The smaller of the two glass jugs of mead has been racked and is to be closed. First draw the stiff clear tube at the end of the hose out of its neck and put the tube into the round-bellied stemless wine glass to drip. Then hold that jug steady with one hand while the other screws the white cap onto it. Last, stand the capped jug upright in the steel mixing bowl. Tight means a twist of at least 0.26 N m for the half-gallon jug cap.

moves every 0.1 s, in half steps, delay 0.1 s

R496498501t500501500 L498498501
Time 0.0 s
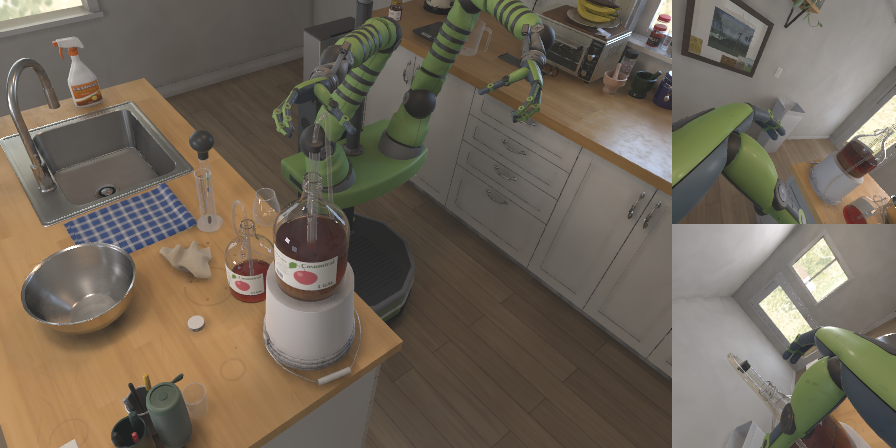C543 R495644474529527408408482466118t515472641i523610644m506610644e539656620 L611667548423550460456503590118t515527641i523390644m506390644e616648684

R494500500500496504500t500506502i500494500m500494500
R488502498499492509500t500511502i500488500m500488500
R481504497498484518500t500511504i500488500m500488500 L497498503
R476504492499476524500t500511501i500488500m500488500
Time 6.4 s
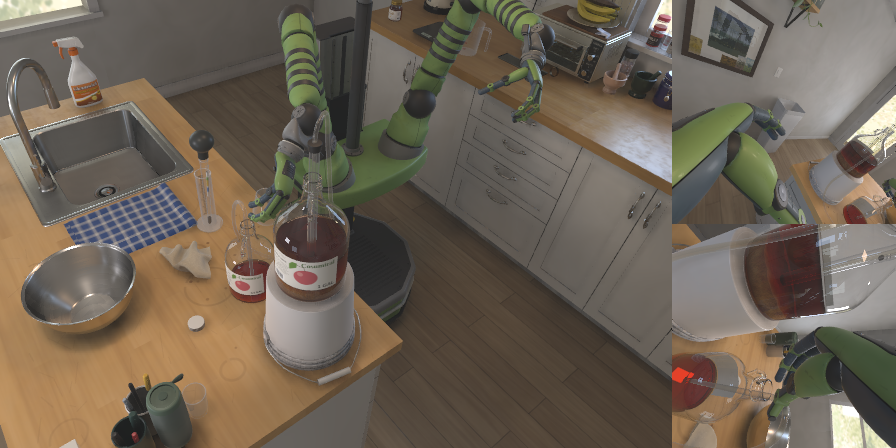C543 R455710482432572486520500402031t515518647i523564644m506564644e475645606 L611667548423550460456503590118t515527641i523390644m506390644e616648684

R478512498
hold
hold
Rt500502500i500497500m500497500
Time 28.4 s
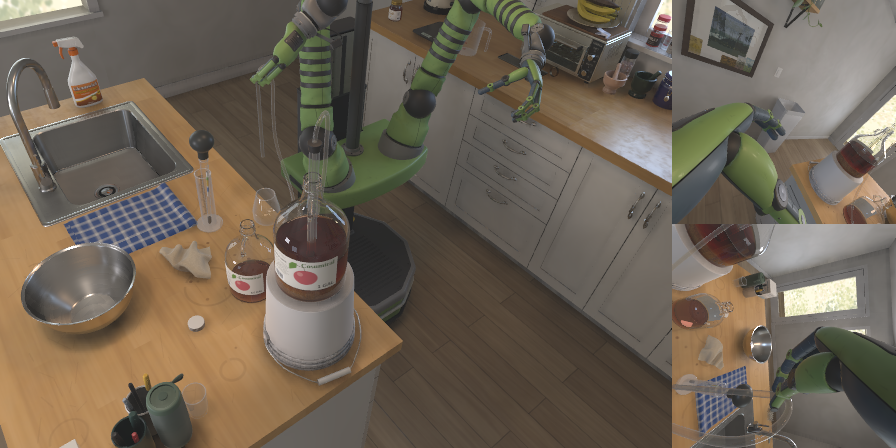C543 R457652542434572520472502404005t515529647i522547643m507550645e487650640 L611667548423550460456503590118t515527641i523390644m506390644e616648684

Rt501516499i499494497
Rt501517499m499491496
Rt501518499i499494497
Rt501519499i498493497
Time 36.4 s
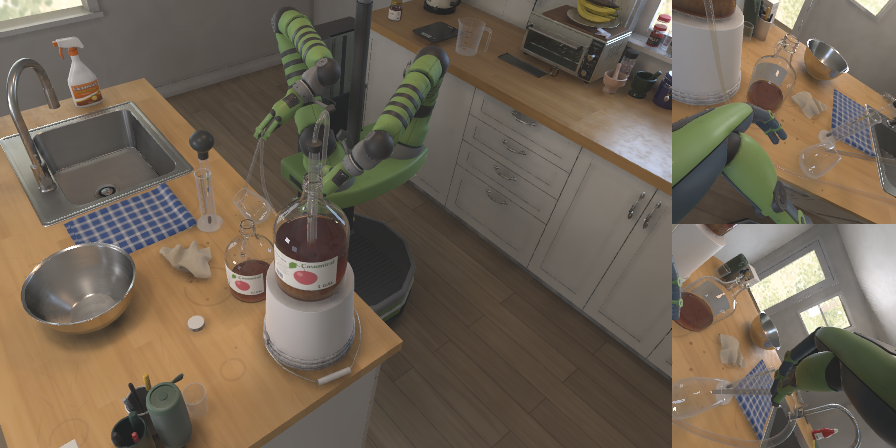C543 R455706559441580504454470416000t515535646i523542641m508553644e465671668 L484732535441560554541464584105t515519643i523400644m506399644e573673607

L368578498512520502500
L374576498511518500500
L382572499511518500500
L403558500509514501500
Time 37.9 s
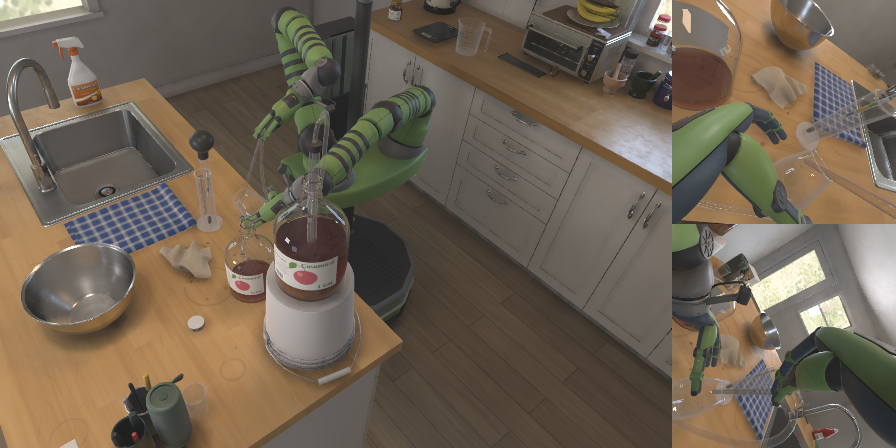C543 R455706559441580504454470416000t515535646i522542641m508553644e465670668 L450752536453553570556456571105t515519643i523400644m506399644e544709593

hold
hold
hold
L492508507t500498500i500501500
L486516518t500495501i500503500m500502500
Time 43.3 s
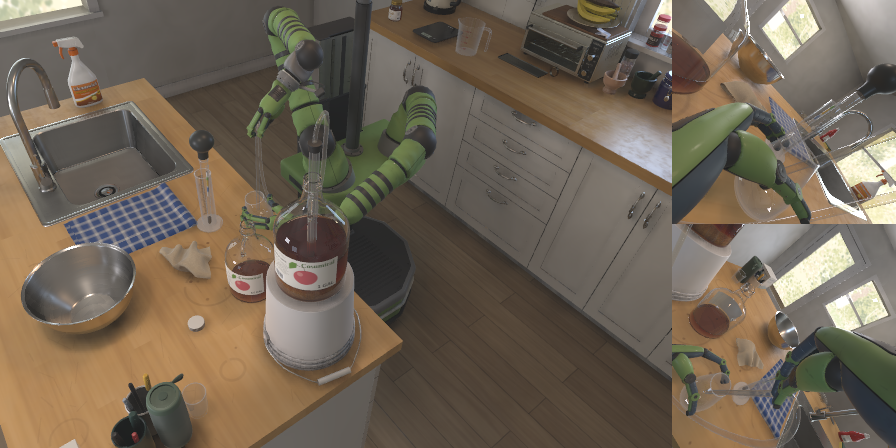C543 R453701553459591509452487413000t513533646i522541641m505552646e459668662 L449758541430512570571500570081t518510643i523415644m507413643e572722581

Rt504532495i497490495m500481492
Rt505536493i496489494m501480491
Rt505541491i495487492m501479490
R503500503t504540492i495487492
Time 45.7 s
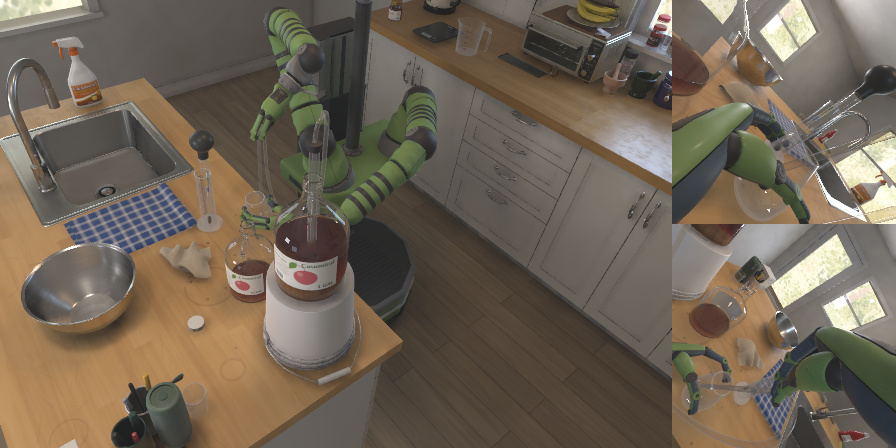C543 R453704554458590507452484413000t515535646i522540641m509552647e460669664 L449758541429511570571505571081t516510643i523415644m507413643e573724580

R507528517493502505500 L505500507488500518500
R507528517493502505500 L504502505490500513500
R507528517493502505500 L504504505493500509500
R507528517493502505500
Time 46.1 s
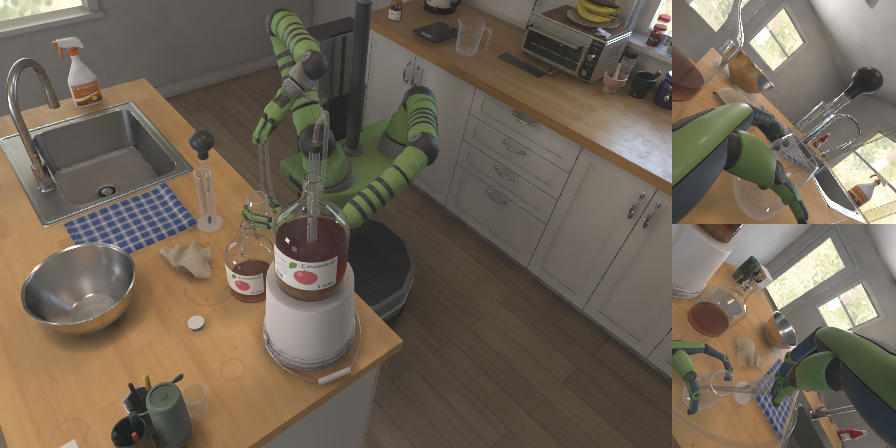C543 R454709556455589504452479415000t515535646i522540641m509552647e461672668 L450758542429509569570514570081t515510643i523415644m507413643e575728579

R506526515493502505500t504539491i496486491m496480490 L501504504
R504520511t502527496i498494496m496485492
Rt501503500i501509500m499501497
Rt502487500i502518502m500511499
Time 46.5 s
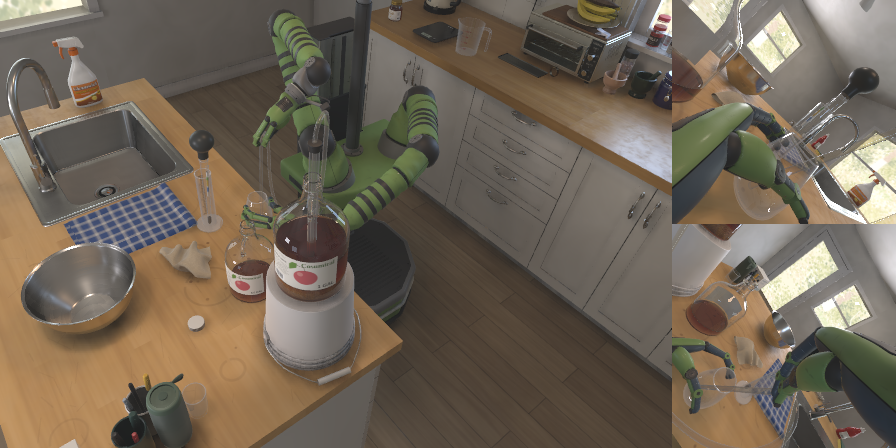C543 R455712558453588502452476416000t513535646i522541641m506553647e462673670 L450758542428509569570516570081t516509644i523415644m507412643e575729579

Rt502483500i501520503m500510498
Rt501484500i500518503m499504496
Rt500494500i500514502m500498495 Lt498490503i499510499
Ri500512502m500493495
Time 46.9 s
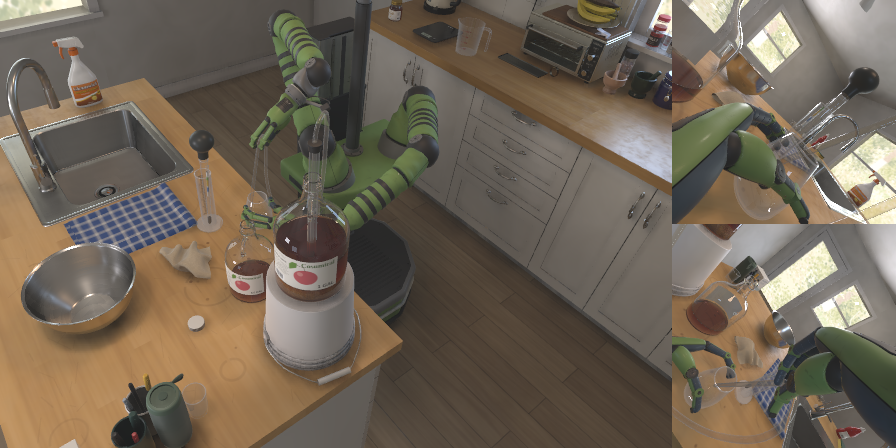C543 R455713558453588501452476416030t515520647i523560642m505571646e462674670 L450758542428509569570516570081t516509644i523415644m507412643e575729579

R504498500t500498500i500513503m501493495
R518496491i500513503m501491495
R535494480i500513503m501489494
R548490468m501487494
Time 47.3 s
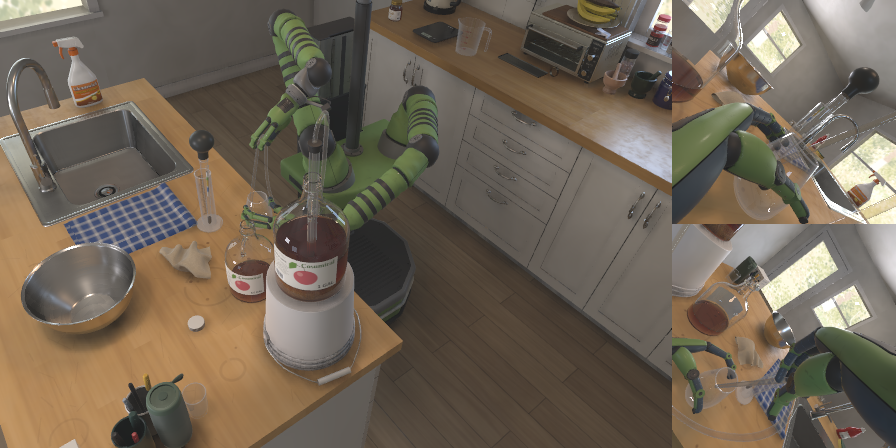C543 R457712556453588502452476416035t515518647i522563642m505573645e463672669 L450758542428509569570516570080t516508645i523415644m507412643e575729579

R551482467t500495500i500517503m501490494
R541458473t500489499i500524502m501495493e507464458
R526436485t500488499i500528502m502498494
R513428495i500526501
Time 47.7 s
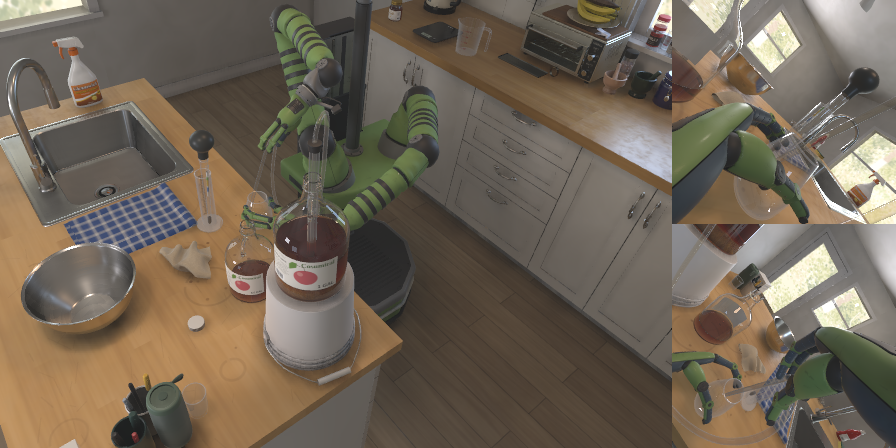C543 R463707552453588502452476416054t515509646i523584644m506570640e465666662 L450758542428509569570516570080t516508645i523415644m507412643e575729579

R506436500i500500499m500504502
R503456501i500488500m499506504
Ri500487500 Lt497491501
Ri500492500
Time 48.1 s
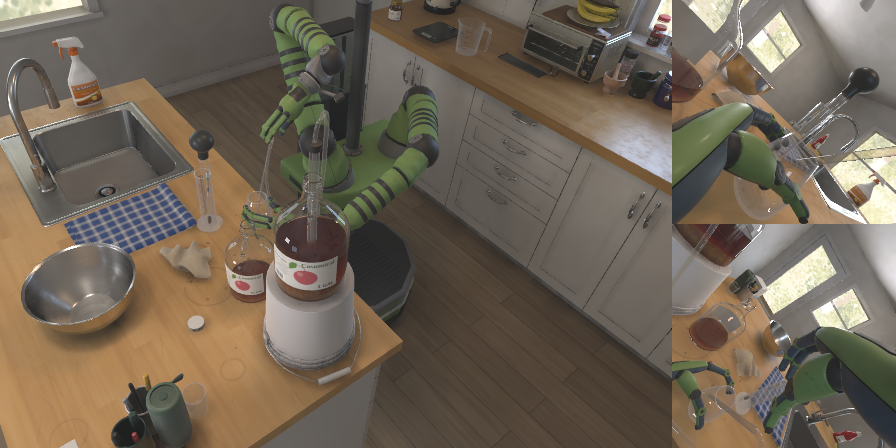C543 R464699551453588501452476416058t515505646i523580644m506576643e464665661 L450758542428509569570516570080t516509644i523415644m507412643e575729579

Rm500501501
hold
hold
hold
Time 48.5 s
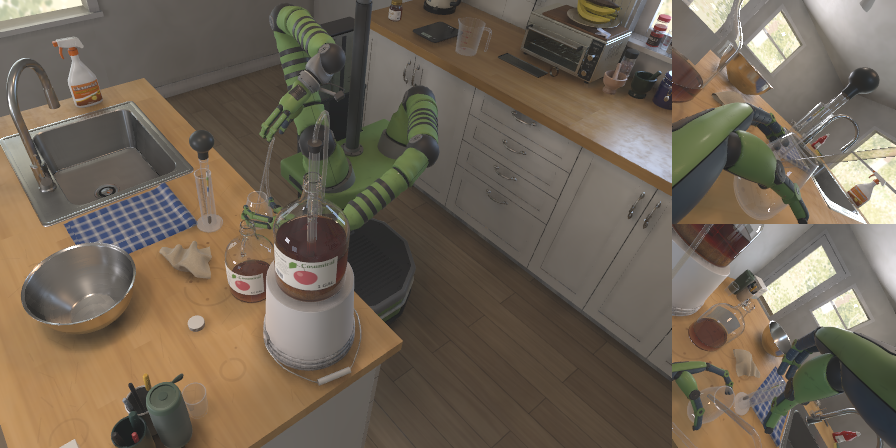C543 R464699551453588502452476416057t515505646i523577644m506577644e465665661 L450758542428509569570515570081t515510643i523415644m507412643e575729579

hold
hold
hold
hold
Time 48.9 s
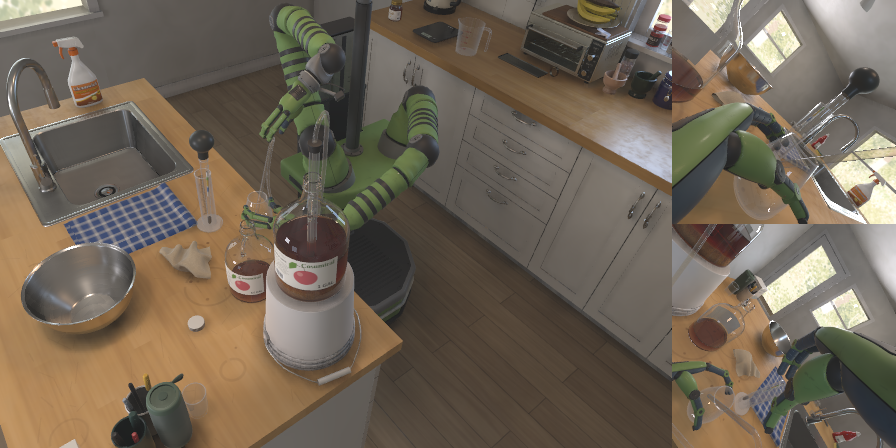C543 R464699551453588502452476416057t515505646i523577644m506577644e465665661 L450758542428509569570515570081t515510643i523415644m507412643e575729579

hold
hold
R490488485499500498500 Lt498491503i500509500
R477478464496502495500 Lt499496501i500504500m500502500
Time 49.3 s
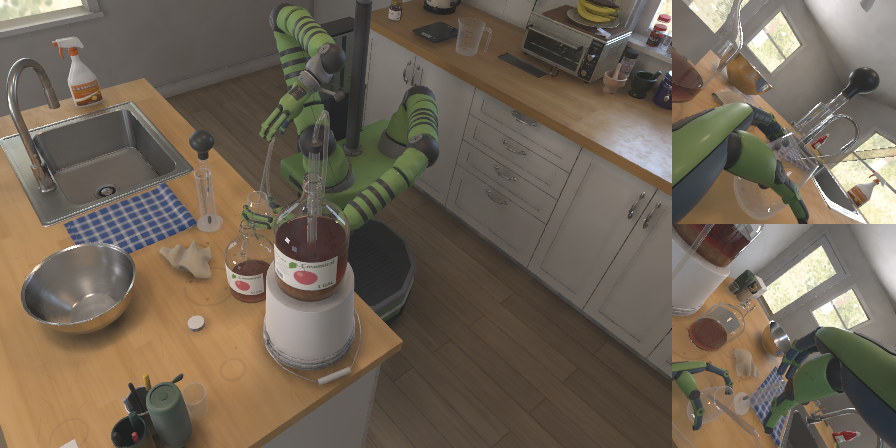C543 R464699551453588501452476416057t515505646i523577644m506577644e464665661 L450758542428509569570515570081t515509643i523414644m507412643e575729579

R461470434494504491500 Lt500501500i499500500m500499500
R448468411491502488500 Li500499500
R437480394489498489500 Lt499502501i500498500m500498500
R431494385489494489500 Lt499503502i500498500m500498500
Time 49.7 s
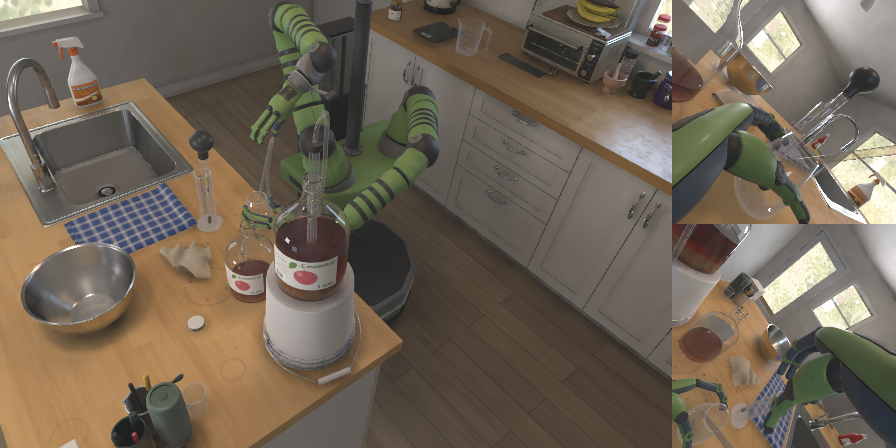C543 R457695538458591499449476417057t515505646i523577644m506577644e464660652 L450759542428509569570516570085t516511644i524412644m507410644e575729579

R428506382488492492500 Lt500503500i500497500m500496500
R428514382488490492500 Lt500509498i500488500m500490500
R428516382486490493500 Lt500509498i500488500m499490500
R426516383486488493500 Lt500506499
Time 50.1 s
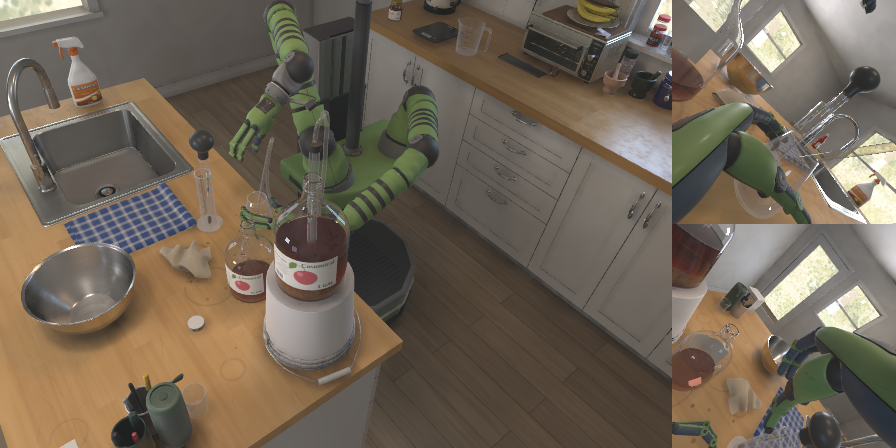C543 R446696519464593493452474416057t515505646i523577644m506577644e461655640 L450759542428509569570515570103t515519643i523401644m507401644e575729579

R425518381486488493500 Lt500500499
R427518380488488492500 Lt500499500
R427518380488490492500
R427520380488490492500
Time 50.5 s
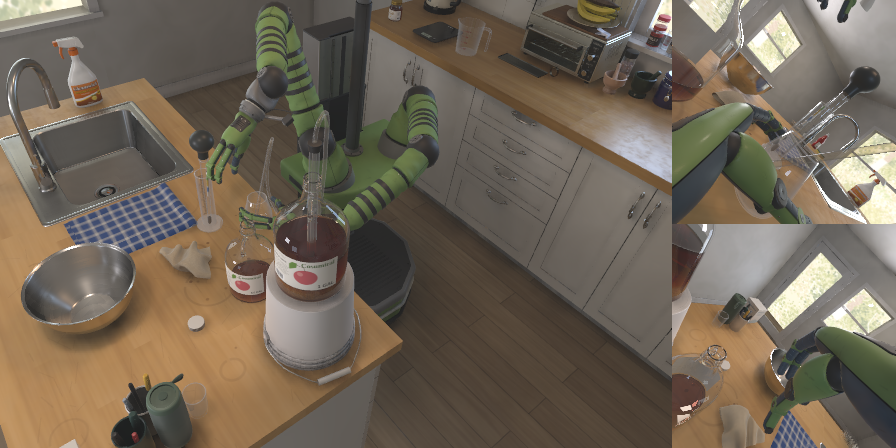C543 R436699502468594486455472415057t515505646i523577644m506577644e459652630 L450759542428509569570516570106t515519643i523399644m506399644e575729579

R427522380487490490500
R425524381489492489500
R425526381489492487500
R428528382490492487500
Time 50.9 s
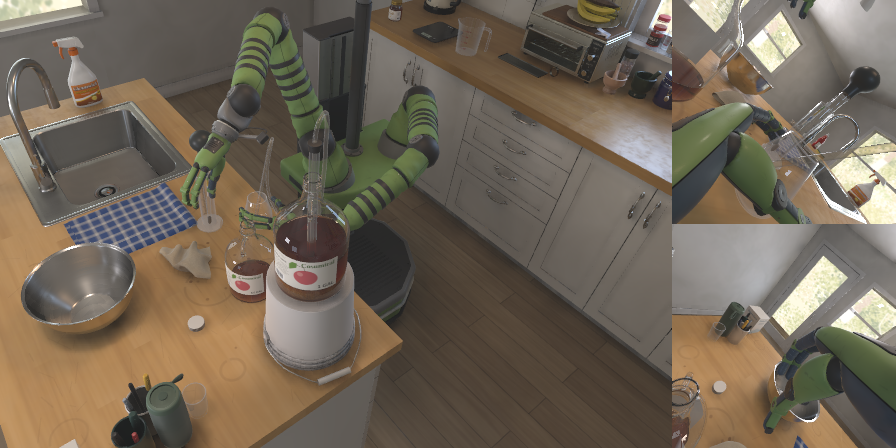C543 R423704480476595480457471414057t515505646i523577644m506577644e457650609 L450759542428509569570515570106t515520643i523399644m506399644e575729579

R430540383492492486500
R439550389496494484500
R454558404499494487500
R468562424502496488500
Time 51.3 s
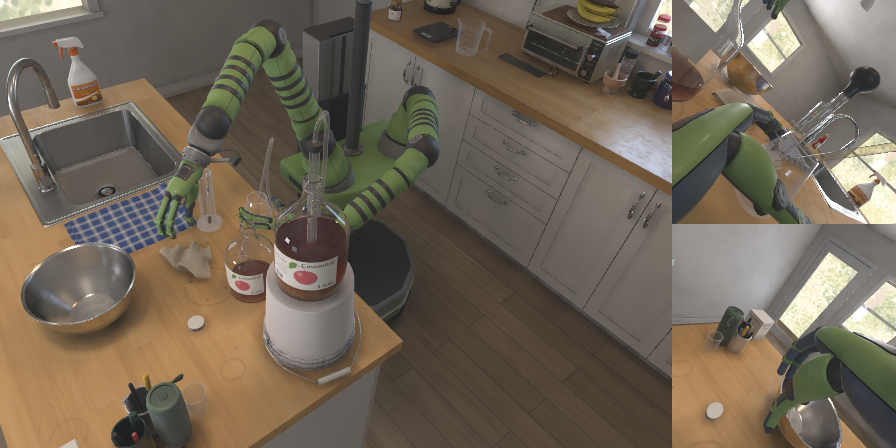C543 R415710464484596478458473413057t515505646i523577644m506577644e457651594 L450759542428509569570515570106t515520643i523399644m506399644e575729579

R481562441503496490500
R492576452507496491500
R502598456512494491500
R511618461518494491500
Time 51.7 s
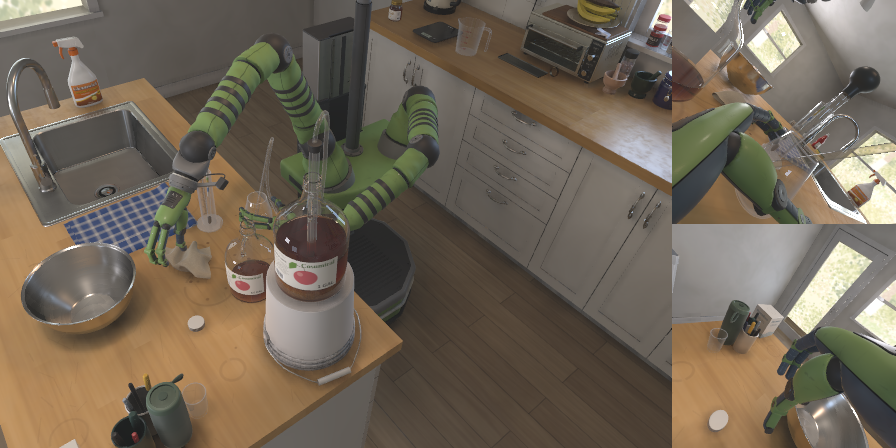C543 R412724453491598482459480411057t515505646i523577644m506577644e464653573 L450759542428509569570516570106t515520643i523399644m506399644e575729579

R516630464522494489500
R520632469522494489500
R519628473522494489500
R517608478518494491500
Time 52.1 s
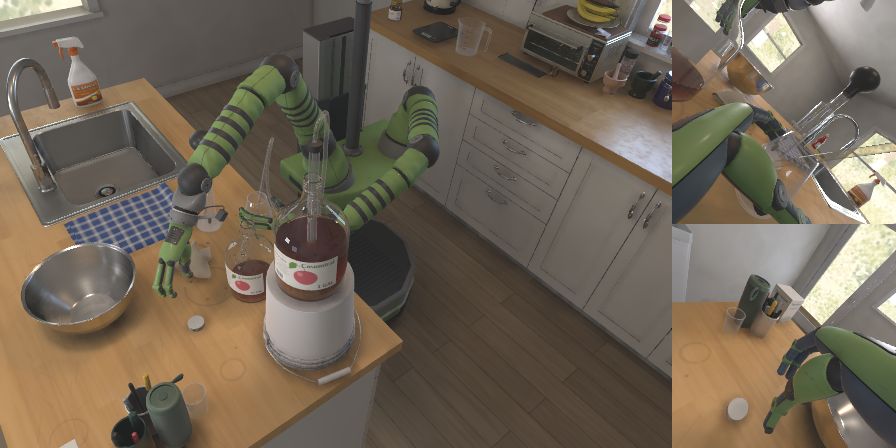C543 R415744448497600493461493408057t515505646i523577644m506577644e468660556 L450759542428509569570515570106t515520643i523399644m506399644e575729579

R513584484514496492500
R510554492
hold
R504510500502498499500
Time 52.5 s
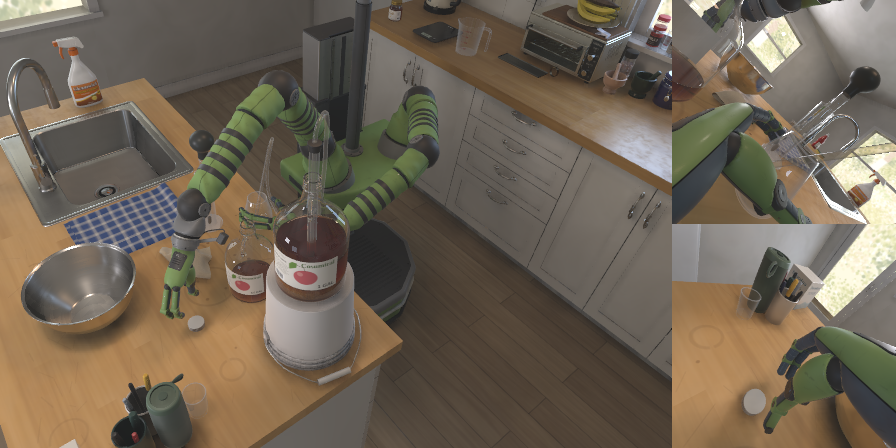C543 R417756446500600500463500407057t515505646i523577644m506577644e468665549 L450759542429509569570515570106t515520643i523399644m506399644e575729579

hold
hold
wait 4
L500496506
R500494504 L501496508
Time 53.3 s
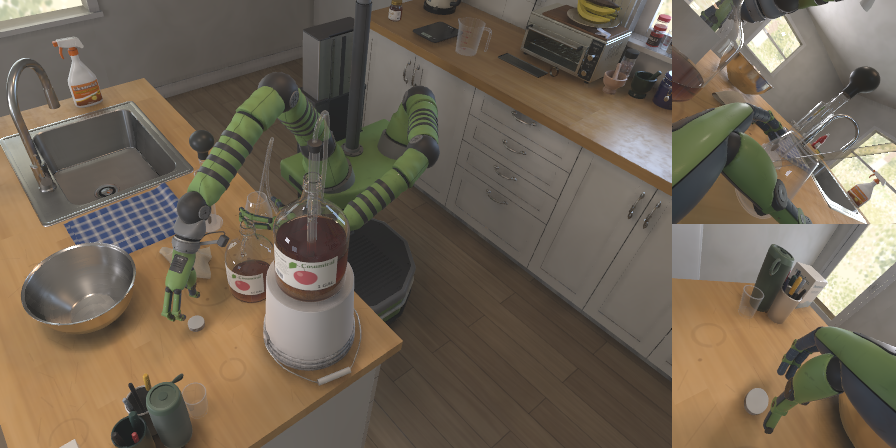C543 R417756446500600500463500407057t515505646i523577644m506577644e467665548 L450759542429509569570515570106t515520643i523399644m506399644e575729579

hold
hold
hold
R505516502 L515492490
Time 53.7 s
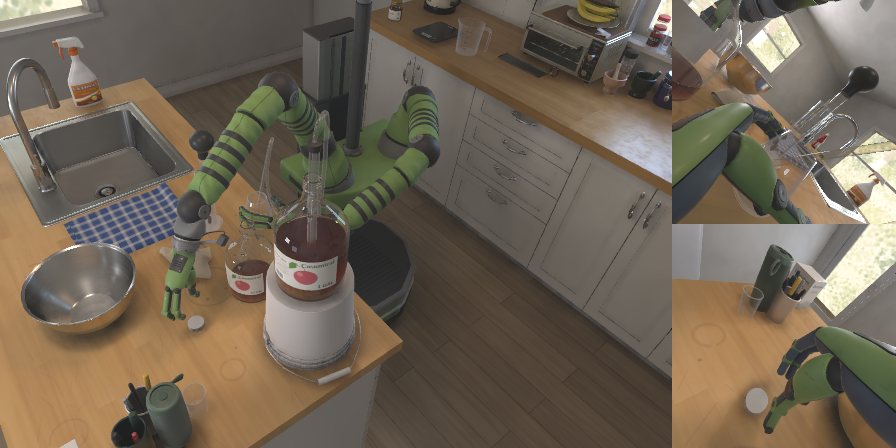C543 R417756446500600500463500407057t515505646i523577644m506577644e467665549 L450758542429509569570516570106t515520643i523399644m506399644e576729579

R509534501 L529486476
R514556499 L544478459
R516564496 L552474452
R514562497 L556472450
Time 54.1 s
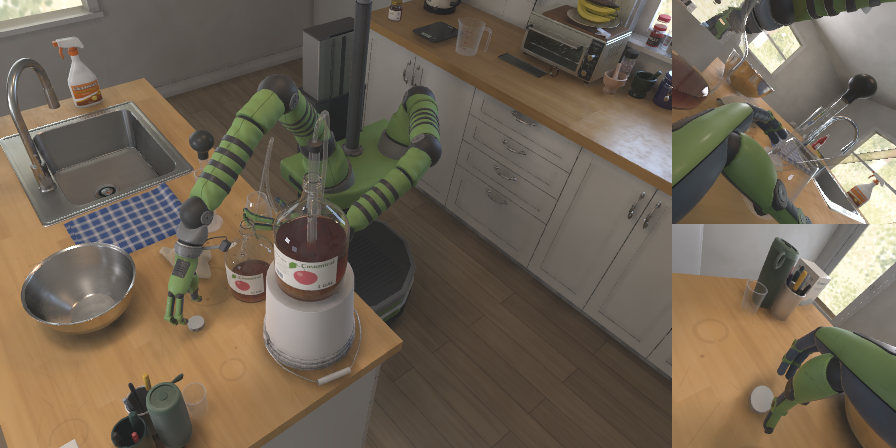C543 R418763446500600500463500407057t515505646i523577644m506577644e467667546 L455756537429509569570516570106t515520643i523399644m506399644e577728579

R509554501 L557472449
R503542503 L551476454
R503534503 L542478464
R500522504 L525486477
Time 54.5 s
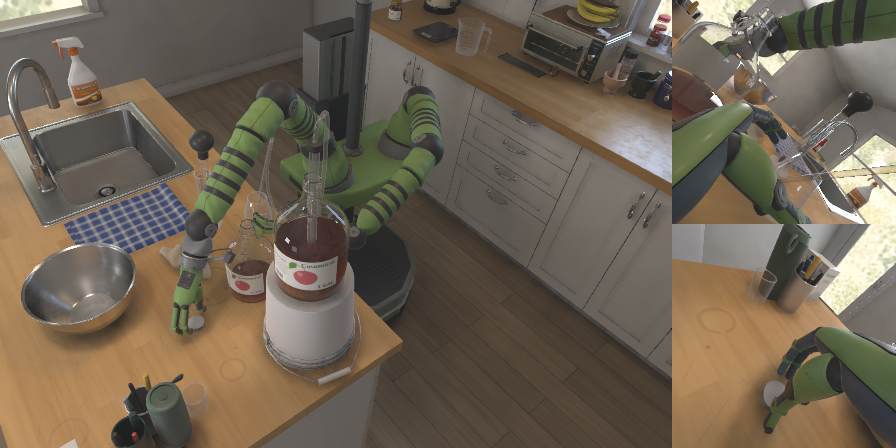C543 R419770445500600500463500407057t515505646i523577644m506577644e467669544 L463753530428509569570516570106t515520643i523399644m506399644e578728579

L513492490
hold
Rt500503500i500497500m500497500
Rt500505501i500495500m500495500
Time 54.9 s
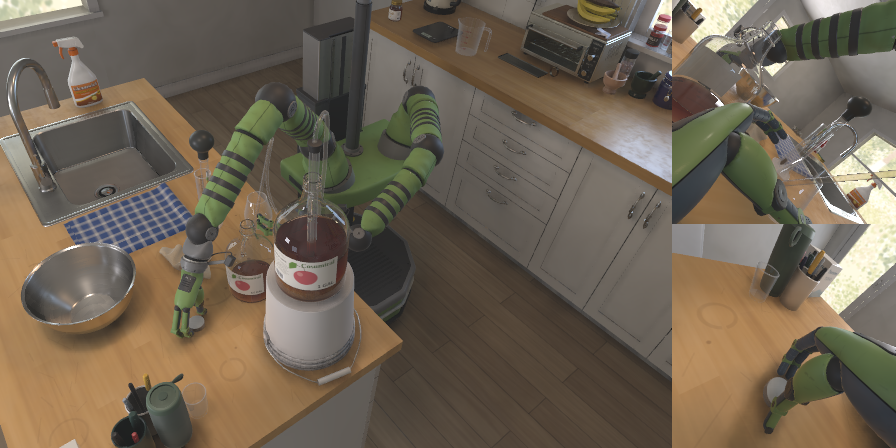C543 R419773446500600500463500407055t515506646i523576644m506576644e466670543 L465752528429509569570516570106t515520643i523399644m506399644e578728579

Rt500505501i500495500m500495500
Rt500505500i500495500m500495500
Rt500504500i500495500m500495500
Rt500504500i500495500m500495500
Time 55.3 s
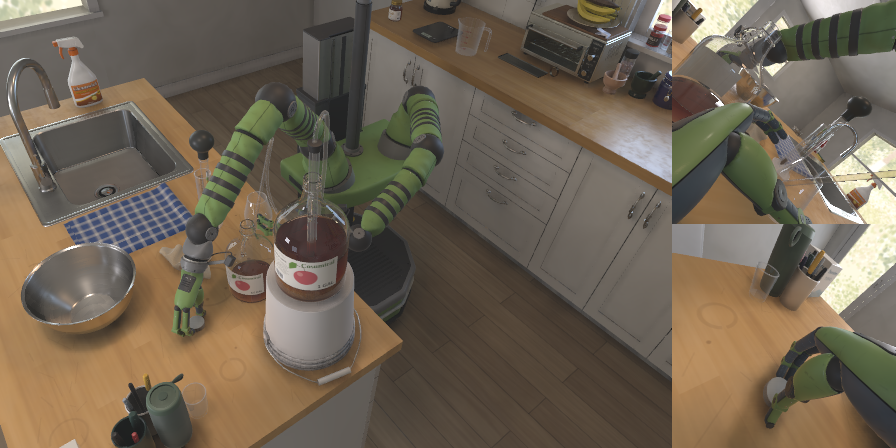C543 R419773446500600500463500407043t515512646i523569644m506569644e466670543 L465752527429509569570516570106t515520643i523399644m506399644e578728579

R501498502t499500500i501500500m500495500
Rt500503500i500498499m500499499
Rt500509501i499495498m500499499
Rt501515501i499491497m500497498
Rt501516502i499491498m500495499
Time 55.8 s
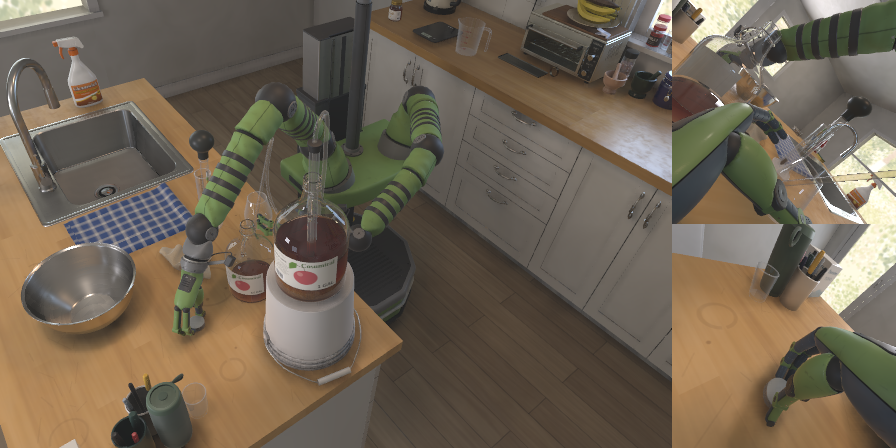C543 R419773445500600500463500407041t515512646i523568644m506568644e466670543 L465752528429509569570516570106t515520643i523399644m506399644e578728579

Rt501515501i499491498
Rm500495499
Ri499490498m500494498
hold
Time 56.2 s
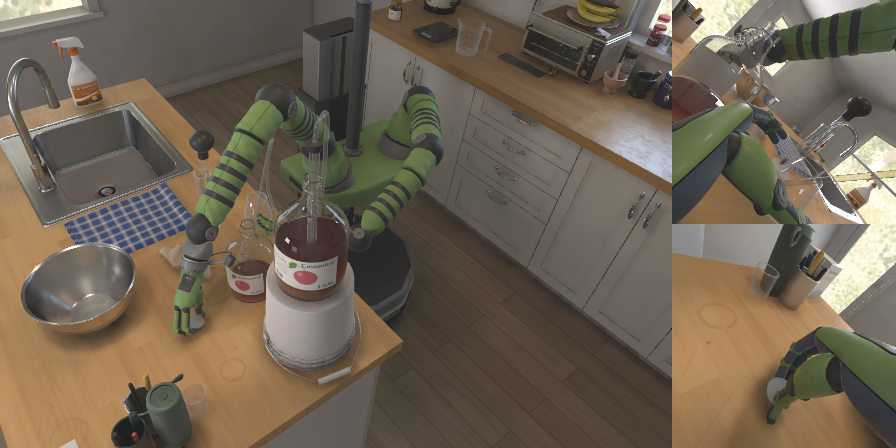C543 R419773445500600500463500407038t515514646i523568644m506568644e466670543 L465752528429509569570516570106t515520643i523399644m506399644e578728579

hold
Lt500501499i500498499
Lt500508497i500489496m500494498
Lt500519492i500478490m500483493
Lt500525486i500473486m500479490
Lt500521485i500479488m500480489
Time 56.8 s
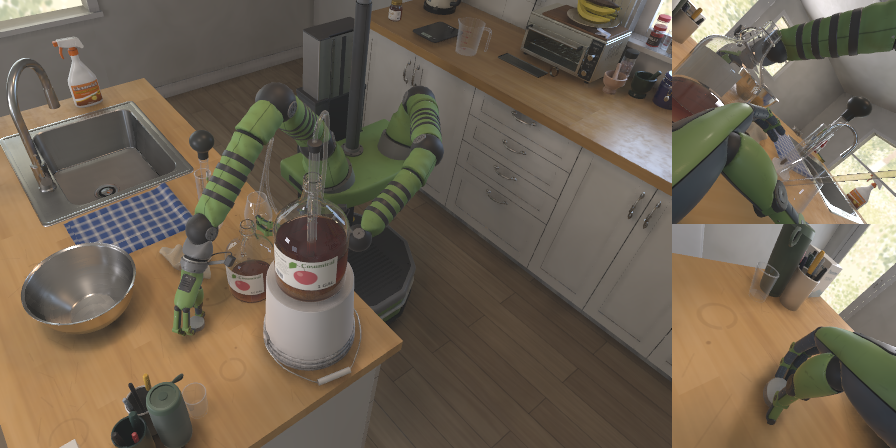C543 R419773445500600500463500407038t515514646i523567644m506568644e466670543 L465752528429509569570516570118t515534637i523381637m506386639e578728579

Li500489492m500484490
Lm500489493
Lt500503496
hold
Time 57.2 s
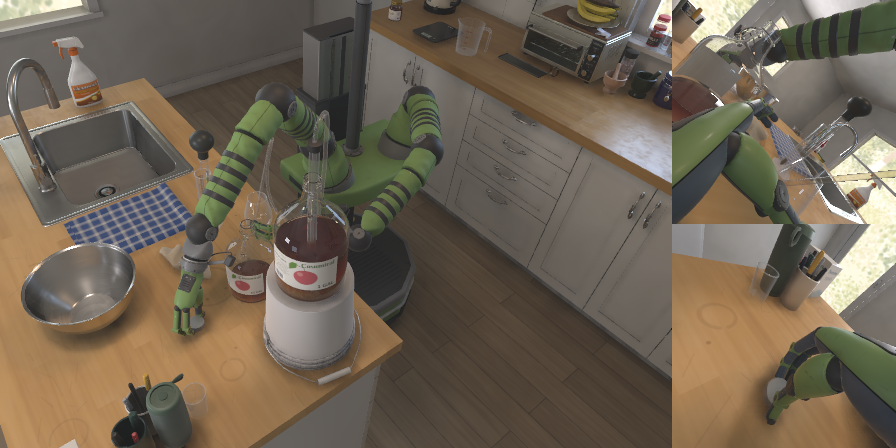C543 R419773445500600500463500407038t515514646i523567644m506568644e466670543 L465752528429509569570516570118t515550625i524366626m506366627e578728579

R501486502 L501496502495502498500t500495505i500506505m500506505
R501464502 L501492502487502494500t500489511i500511510m500512510
R501430504498498501500e514480518 L498486501477502490500i500511509m500512509
R505398507498490501500 L496482501467502487500t500499500i500501500m500501500
